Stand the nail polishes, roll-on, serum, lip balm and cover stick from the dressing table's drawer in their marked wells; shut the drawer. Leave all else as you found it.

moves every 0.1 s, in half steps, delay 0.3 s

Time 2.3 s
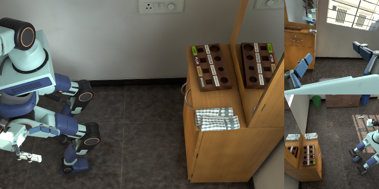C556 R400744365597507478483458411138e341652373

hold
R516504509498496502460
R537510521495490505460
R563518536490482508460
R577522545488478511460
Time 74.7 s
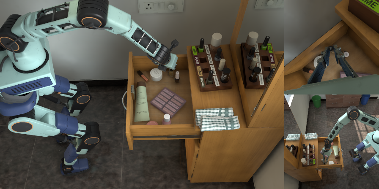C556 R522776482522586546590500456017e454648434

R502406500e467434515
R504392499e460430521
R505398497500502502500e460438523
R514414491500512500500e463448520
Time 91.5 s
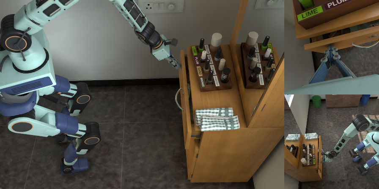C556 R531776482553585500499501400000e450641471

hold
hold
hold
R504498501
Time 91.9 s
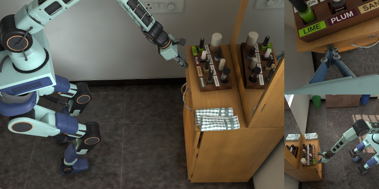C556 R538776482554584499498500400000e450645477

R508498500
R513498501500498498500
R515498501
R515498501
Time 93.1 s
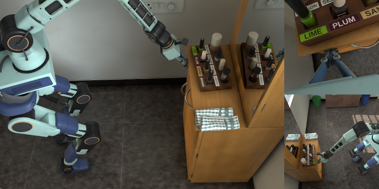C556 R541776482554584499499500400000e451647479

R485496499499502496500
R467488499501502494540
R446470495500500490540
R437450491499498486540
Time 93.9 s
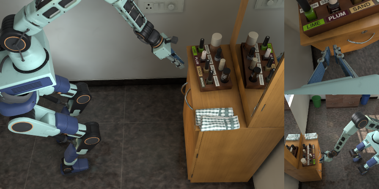C556 R531769480561579498498499400021e450638462

R445432481499500488537
R452442484500500490500
R464456487500502492500
R478474492499502494500
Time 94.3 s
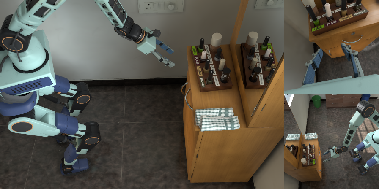C556 R518753476570571499498500400078e440624452

R491490496
hold
R500502498
hold
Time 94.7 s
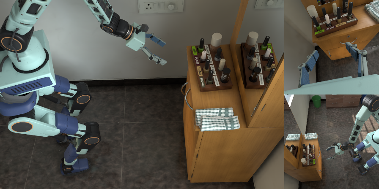C556 R510743474575566498497500400100e432616450

hold
R500500500
hold
hold
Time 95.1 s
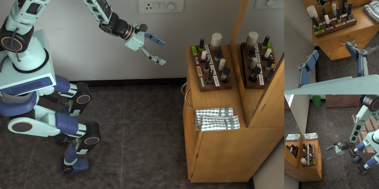C556 R510743474575566498497500400100e432616451

hold
hold
hold
hold
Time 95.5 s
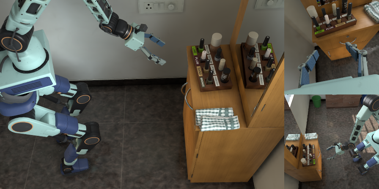C556 R510743474575566498497500400100e432616451

hold
hold
hold
hold
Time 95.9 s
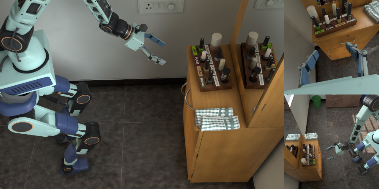C556 R510743474575566498497500400100e432616451

done
